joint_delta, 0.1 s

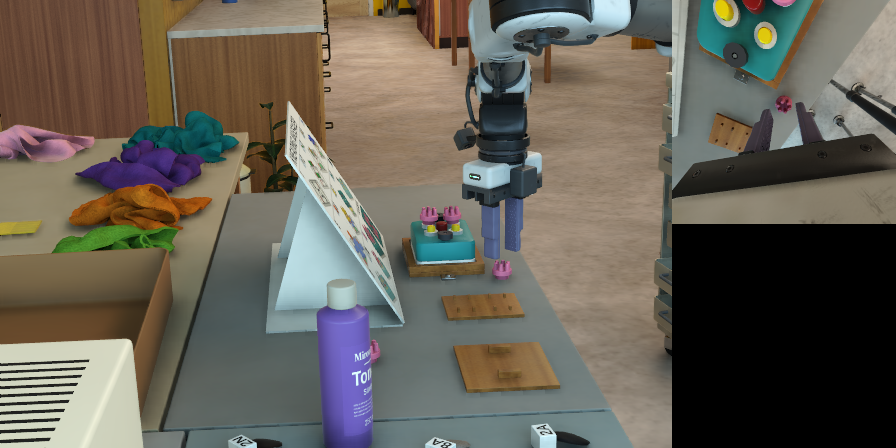R joints -26 105 108 141 95 67 -52, 470 -192 46, 0 0 -100, -88 -47 0, 33. Torso joints 575. Base. Camera 1008 1079 497, -23 -93 -29, -97 25 -4

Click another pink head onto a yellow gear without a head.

R505495508496508498499500 B500500500
